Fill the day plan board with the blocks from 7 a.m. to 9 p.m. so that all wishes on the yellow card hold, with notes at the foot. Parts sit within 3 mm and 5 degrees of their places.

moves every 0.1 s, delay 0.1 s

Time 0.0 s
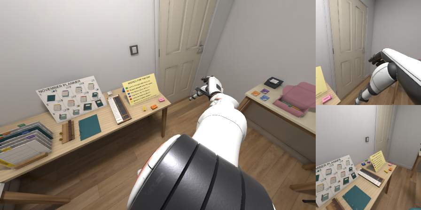C547 R562608393475572565557457570136t521485675i530648677m506649678r482650673l460647646e505535254

hold
B503499503
B512498511
B524497523
B535496534
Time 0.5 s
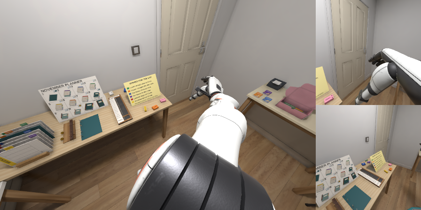C547 R562607393475571565557456569136t521484675i530648677m506649678r482650673l460647646e505535255

B545495543
B553494551
B559493557
B563493561
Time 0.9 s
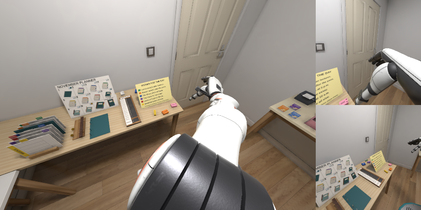C547 R562608393475572565557457570136t521484675i530648677m506649678r482650673l460647646e505535254

B566494564
B563494561
B562494560
B556494555
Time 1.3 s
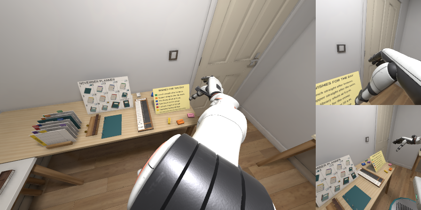C547 R562608393475572565557457570136t521484675i530648677m506649678r482650673l460647646e505535254

B549494547
B540495539
B529496529
B518498519
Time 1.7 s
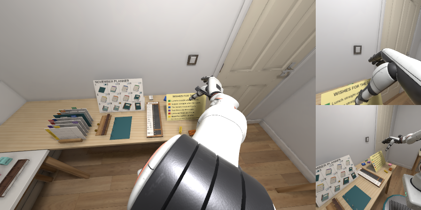C547 R563608393475572565557457570136t521484675i530648677m506649678r482650673l460647646e506535253

B507499507
hold
hold
hold
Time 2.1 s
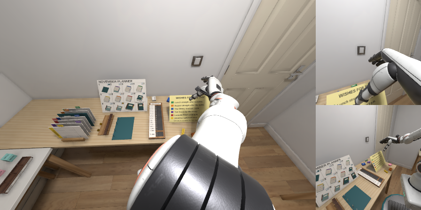C547 R562608393475572565557457570136t521484675i530648677m506649678r482650673l460647646e505535254

hold
hold
Ri498500500m500488500r500497501
Ri496500500m500457491r500465500l501486506
Ri493500499m501426462r501423476l505444506
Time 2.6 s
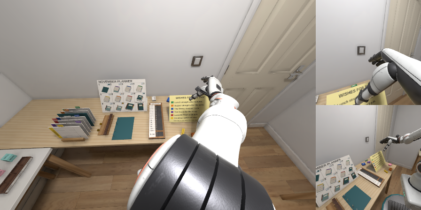C547 R562608393475572565557457570136t521485675i529649677m506641678r482647673l460647646e505535254

Ri494500499m503431441r503418439l510413476
Rm505461441r504449424l508429440
Rm503488466r502485449l504467438
Rm500498488r501499480l500498464
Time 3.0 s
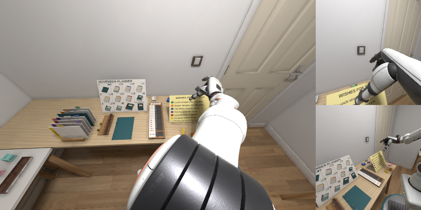C547 R563608393475572565557457570100t521484675i522648676m509563613r486557604l470554608e505535254

Rm500499496l501501491
Rr500500498l501500497
Rl501500497
hold
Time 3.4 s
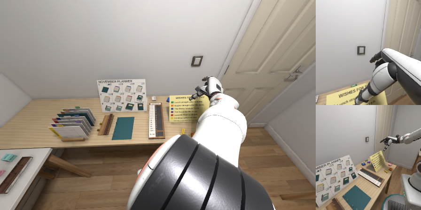C547 R562608393475572565557457570099t521484675i522648676m509562606r486557594l470555587e505535254

hold
hold
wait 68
R504500508498498501500t500502500i499493502
R508500517496496502500t500507501i499486502
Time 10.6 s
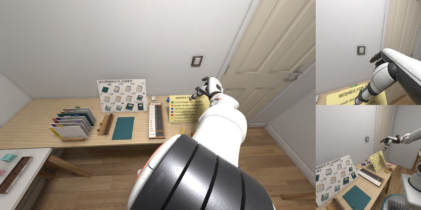C547 R563608395474572564557458571098t522485675i522647676m509561605r486557594l470555585e507535256

R512501526494495504500t500512501i500482501
R514502530492494505500t500515501i500487500
R516505533489493504500t500513500i500489500
R516508535487492504500t500513500i500488500
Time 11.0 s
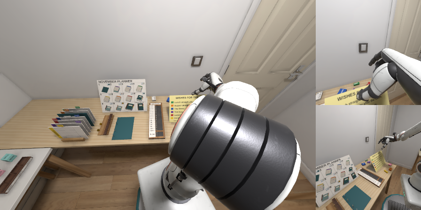C547 R568610406464578551552471580072t522501677i521627678m509561605r486557594l470555585e519531271

R516511536486493503500t500513500i500494500
R516513535486495501500t500511500i500495500
R515515533485497499500t500504500i500494500l500500499
R515517533485498497500t500514500i501480499m500500496r500501497l500501497
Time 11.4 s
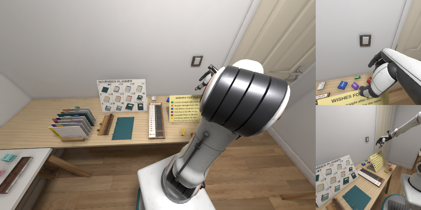C547 R575616420457586528544492589054t522514677i521618678m509561605r486557594l470555585e534534291

R514519533485500495500t500502500i500499500m500501500r500500501l501500500
R513521532485502494500m500500501r500500501l501500501
R512523531486503492500
R511525530486505490500
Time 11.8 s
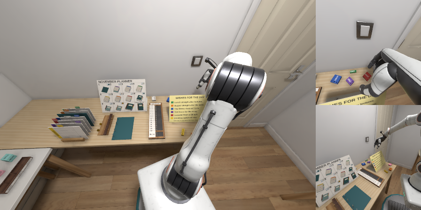C547 R581626433464593508545510588050t522517677i521616678m509562605r486557594l470556585e543541310

R510526528487506488500
R509528527488507487500
R508531525489509485500
R507534522490509483500
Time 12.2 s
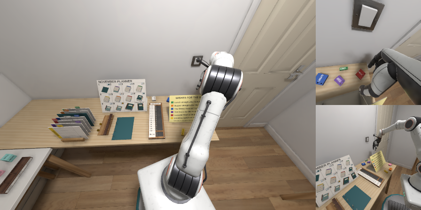C547 R587640444480598492557519580051t522516677i521616678m509562605r486557594l470556585e544552326

R505535519491509482500
R504537517493509481500
R502540514494509480500
R501542509495507480500
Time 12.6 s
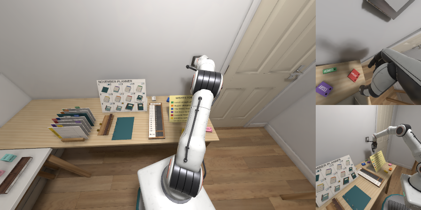C547 R590656451503598481572511568051t522516677i521616678m509562605r486557594l470556585e541564340

R499541505496505482500
R498538501497503485500
R498531499497501491500
R498524498497500497500
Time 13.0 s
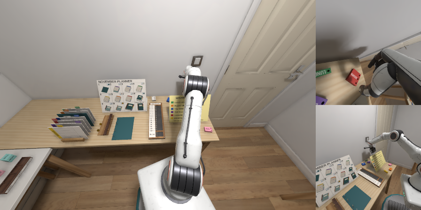C547 R592672453521594475577500564051t522516677i521616678m509562605r486557594l470556585e537573348

R499513498
hold
hold
hold
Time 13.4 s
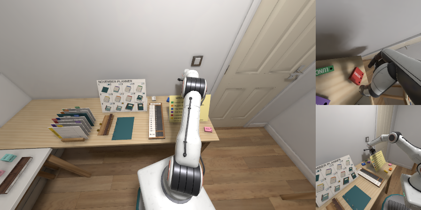C547 R591676452522594474577500564051t522516677i521616678m509562605r486557594l470556585e537575350

R499499499
hold
R499498498
hold
R499498499
hold
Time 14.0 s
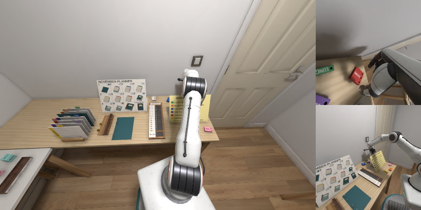C547 R591676452522594474577500564051t522516677i521616678m509562605r486557594l470556585e537575349

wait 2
R499509499t500501500i500499500
R498519500
R498523501500499499500
R499518501
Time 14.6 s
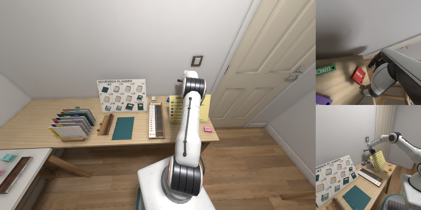C547 R591682453522594473577500564050t522517677i521616678m509562605r486557594l470556585e537579351

R499515500
R499512500
R499508499
R499504499
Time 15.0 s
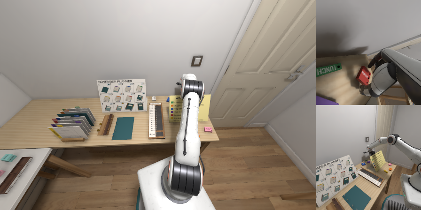C547 R590688453523594474576500565050t522517677i521616678m509562605r486557594l470556585e537582353

R500502499
R500500499
hold
hold
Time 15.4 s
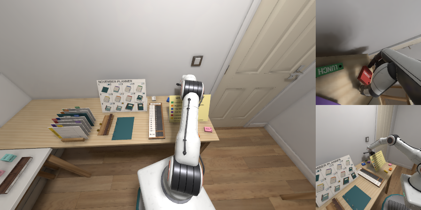C547 R591689453523594474576500565050t522517677i521616678m509562605r486557594l470556585e537582353

Rt500506500i500494500
Rt500511500i500489500
Rt500506500i500493500
Rt500509499i501491499m500500498r500500498l500500499
Rt499500500i500498500m499500500r500499500l500499500
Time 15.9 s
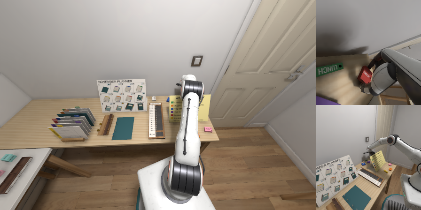C547 R591689453523594474576500565037t522526677i521607678m509562605r486557594l470556585e537582353

Rt500503500i500497500r500500501l500499500
Rt501512498i501488498m500500499r500500499l500500499
Rt502527494i503474494m501500496r500500496l501501496
Rt503533492i504467491m501500495
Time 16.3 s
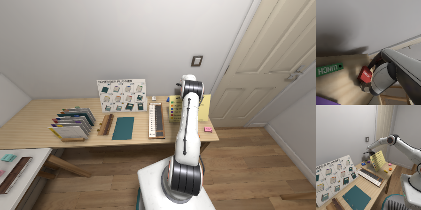C547 R591689453523594474576500565032t522529676i522604678m509562603r486557592l470555583e537582353

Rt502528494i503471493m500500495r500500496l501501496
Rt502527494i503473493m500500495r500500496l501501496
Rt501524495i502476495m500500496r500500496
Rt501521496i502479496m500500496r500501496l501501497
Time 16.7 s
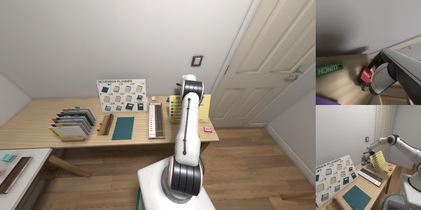C547 R591689453523594474576500565032t521529676i522603677m509562597r486557587l470557578e537582353

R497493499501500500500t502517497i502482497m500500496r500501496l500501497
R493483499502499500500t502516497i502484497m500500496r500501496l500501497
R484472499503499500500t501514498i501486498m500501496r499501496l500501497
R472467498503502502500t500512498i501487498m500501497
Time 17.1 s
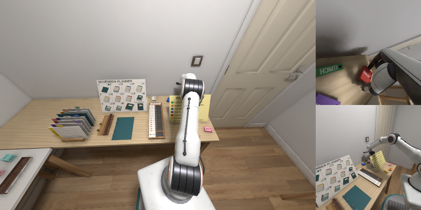C547 R587683453523595477576498565033t522529676i521604678m509562592r486558582l470558574e535577351

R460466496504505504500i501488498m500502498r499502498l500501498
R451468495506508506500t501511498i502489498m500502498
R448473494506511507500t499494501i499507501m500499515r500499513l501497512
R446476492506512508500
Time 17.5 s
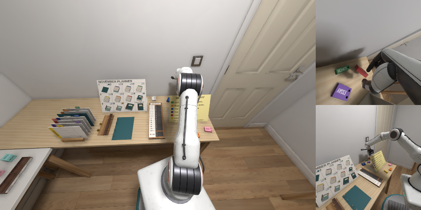C547 R567670452513598484583498556020t522538675i522595676m509563592r486558583l469558575e527566345

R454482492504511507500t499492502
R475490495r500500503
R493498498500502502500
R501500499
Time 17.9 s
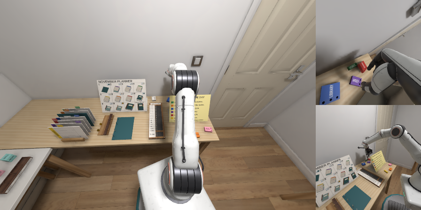C547 R555666450506599487588501548031t521530677i521603678m509562605r486557594l470556585e523562342

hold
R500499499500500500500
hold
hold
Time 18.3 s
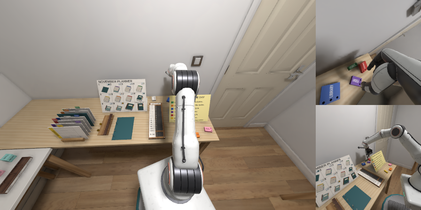C547 R555666450506599487588501548031t521530677i521603678m509562605r486557594l470556585e523562342

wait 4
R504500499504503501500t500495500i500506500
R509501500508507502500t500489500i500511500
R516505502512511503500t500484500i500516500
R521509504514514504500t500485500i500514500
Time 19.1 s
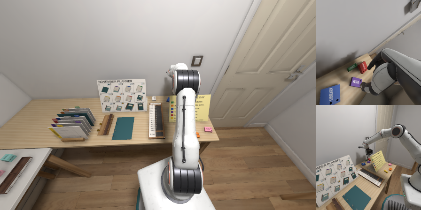C547 R557666451503600495591500542043t521522677i521611678m509562605r486557594l470556585e525561341

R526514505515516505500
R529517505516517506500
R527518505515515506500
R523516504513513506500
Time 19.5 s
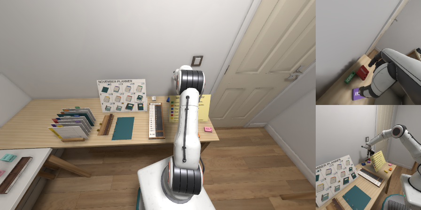C547 R568673455495598517598501519060t521510677i521622678m509562605r486557594l470556585e530563342

R516513502510510504500
R509511501507507502500
R504506500503504501500
hold
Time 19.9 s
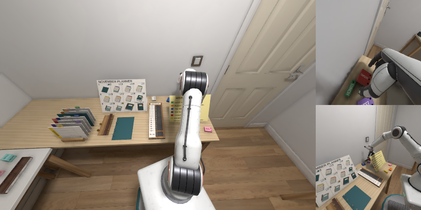C547 R574679457493595530600506506060t521510677i521622678m509562605r486557594l470556585e533565343

hold
hold
R499506499t500504500i500496500
R499513499t500510500i500491500
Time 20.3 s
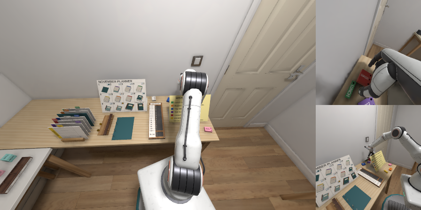C547 R575680458493595530600506505059t521511677i521622678m509562605r486557594l470556585e533565344

R499515499t500513500i500487500
R500511499t500511500i500488500
R500507498t500510500i500489500
R500505498t500507500i500495500
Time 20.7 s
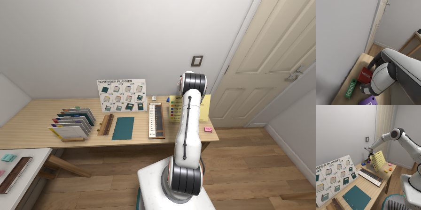C547 R574686457493595530600506505038t521525677i521606678m509562605r486557594l470556585e533568345

Rt500502500i500496500
Rt501504499i501493499l500500499
Rt502518496i503480496m500500497r500501496l500500497
Rt503531492i504469492m500499495r500500496l501500496
Rt502527494i503474494r500500496l501501496
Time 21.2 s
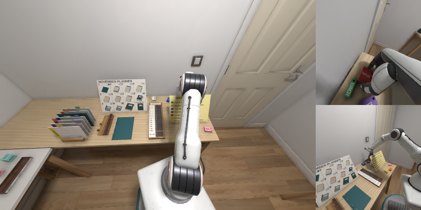C547 R574687457493595530600506505033t522528676i522603678m509562603r486558591l470556583e533568346

Rt501524495i502475494m500500495r500500496l501501496
Rt501521496i502478495m500500495r500500496l501501496
Rt501518497i502480496r500501496
Rt501516497i503483497m500500496r500501496l500501497
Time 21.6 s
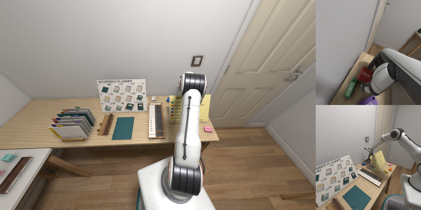C547 R574687457493595530600506505032t521529676i521603678m509561597r486557586l470557578e533568346

R500498499t501514498i502484498m500500496r500501496l500501497
Rt501513498i502486498m500500496r500501496l500501497
Rt500512498i501486498m500501497l500501497
R500499499t500510499i501489498m500501497r499502498
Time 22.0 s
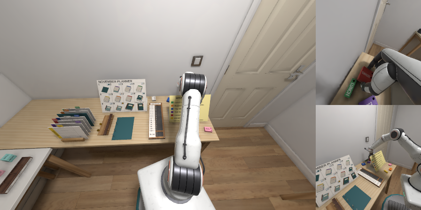C547 R575687457493595530600506505033t521528676i522603678m509561592r486558582l470558574e533568346

Rt501508499i501490498m500502498r499502498l500501498
R500492499t501507499i501492499l500501499
R499480498t501507499i501493499r500502499
R497466495t500508499
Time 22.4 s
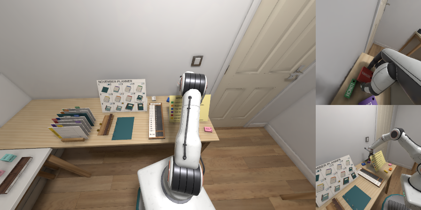C547 R575683457493595531600506505035t521527677i522603678m509564589r486560579l469560572e533566344

R494455491500502500500i500492499
R491447488499504500500t500509499
R487443485498507500500
R484441484497510500500t501508499
